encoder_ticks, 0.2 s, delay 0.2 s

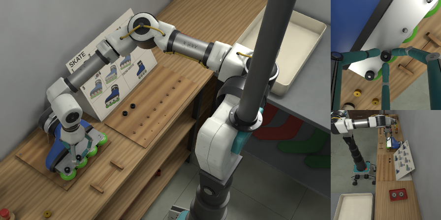R joints 94 -2 -121 70 -75 63 62, 498 150 96, 0 0 -100, -100 -9 0, 26, tips 0 -19 200, 16 10 199, -17 9 199. Torso joints 444. Base. Camera -178 689 1487, 30 -52 -80, -84 -55 4
3121,2023,676,2848,1197,2759,2759,26,0,-19,200,16,10,199,-17,9,199,444,0,0,2048

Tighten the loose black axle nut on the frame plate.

3093,2034,718,2844,1150,2791,2050,27,0,-19,200,17,10,199,-17,9,199,446,0,0,2048
